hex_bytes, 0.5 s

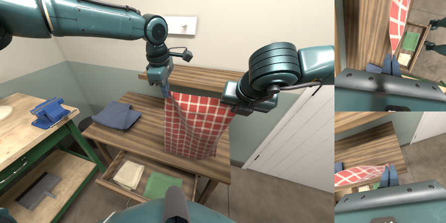R 219 252 309, 23 83 51, 92 0 -40, 2. L -4 249 400, 16 98 13, -32 17 -93, 2. Base. Head 3 40. Camera 1439, 0 65 76, 100 0 0

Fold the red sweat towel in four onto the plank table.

8087FB80280A80A801FFF800800800800800800FF75A08AB7FA800800
